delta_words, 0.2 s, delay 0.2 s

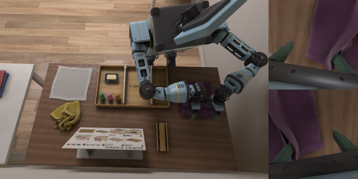R 394 1117 317, -1 94 -35, -1 -35 -94, 101. L 539 1117 308, 1 94 -35, 1 35 94, 101. Base. Camera 1157, 1 92 39, 100 -1 0

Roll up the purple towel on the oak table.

R down 14 tipaway 13 close 6 L left 1 down 13 tipaway 14 close 6 B500500500
